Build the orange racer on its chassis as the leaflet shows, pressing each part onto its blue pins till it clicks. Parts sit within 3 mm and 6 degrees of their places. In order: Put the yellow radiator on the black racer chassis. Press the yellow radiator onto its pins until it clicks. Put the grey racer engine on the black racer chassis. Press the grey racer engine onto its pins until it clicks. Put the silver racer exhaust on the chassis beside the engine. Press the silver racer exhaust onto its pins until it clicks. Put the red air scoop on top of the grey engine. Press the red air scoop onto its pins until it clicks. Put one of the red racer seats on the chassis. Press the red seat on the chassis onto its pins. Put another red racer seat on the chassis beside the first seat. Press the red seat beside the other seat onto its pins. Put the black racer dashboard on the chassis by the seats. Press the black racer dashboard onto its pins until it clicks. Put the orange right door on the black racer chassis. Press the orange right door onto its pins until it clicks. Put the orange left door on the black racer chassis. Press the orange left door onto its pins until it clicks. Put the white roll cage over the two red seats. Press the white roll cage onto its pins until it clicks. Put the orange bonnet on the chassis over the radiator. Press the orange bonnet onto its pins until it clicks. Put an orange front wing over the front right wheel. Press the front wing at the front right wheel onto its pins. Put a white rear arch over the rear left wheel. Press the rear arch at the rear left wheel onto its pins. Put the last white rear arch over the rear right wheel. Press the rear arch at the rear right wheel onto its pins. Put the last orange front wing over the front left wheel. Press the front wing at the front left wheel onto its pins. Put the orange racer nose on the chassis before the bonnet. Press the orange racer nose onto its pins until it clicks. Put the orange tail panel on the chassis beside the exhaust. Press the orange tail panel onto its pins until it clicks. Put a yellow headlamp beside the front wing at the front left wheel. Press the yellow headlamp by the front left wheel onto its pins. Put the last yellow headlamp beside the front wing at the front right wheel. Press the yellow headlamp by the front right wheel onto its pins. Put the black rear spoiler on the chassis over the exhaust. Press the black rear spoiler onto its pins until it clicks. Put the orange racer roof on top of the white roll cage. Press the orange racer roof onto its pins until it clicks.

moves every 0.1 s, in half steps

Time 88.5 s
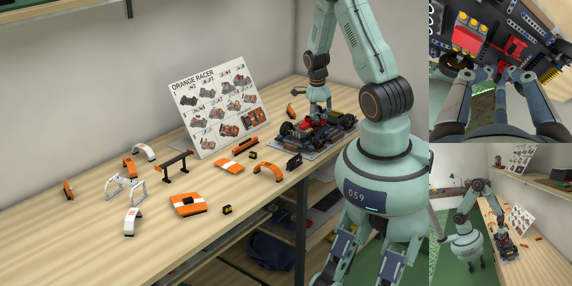C527 R594707705510599511567486573002t500487646i505504645m495504646e595571652

hold
hold
R498510499
R498520499502500501500
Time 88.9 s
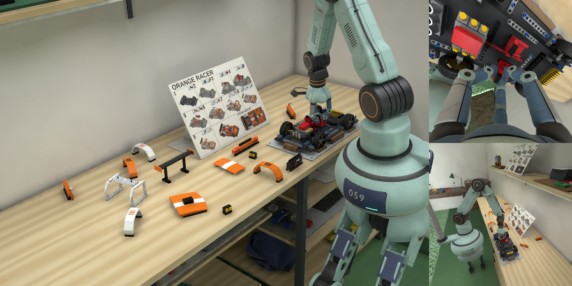C527 R593708705510599511567485573002t500487646i505504645m495504646e595571652

R498520499
R500514500
hold
R500502500
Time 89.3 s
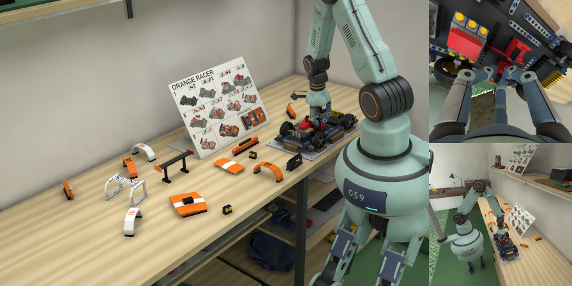C527 R593711705510599512567485573002t500487646i505504645m495504646e594573654

hold
R500500500
Rt500516492i482489487m518489486
Rt500505498i493496496m507496496
Rt500499500i501500500m499500500
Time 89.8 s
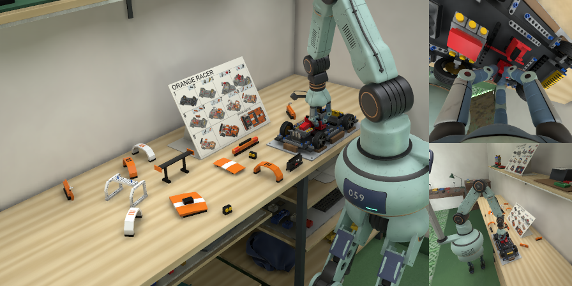C527 R593711705510599512567485573003t500486646i506504645m494504646e594573654

Rt500497500i503501500m498501500
Rt500496500i504502500m496502500
Rt500494499i508504500m492504499
Rt500495500i507503501m492504500
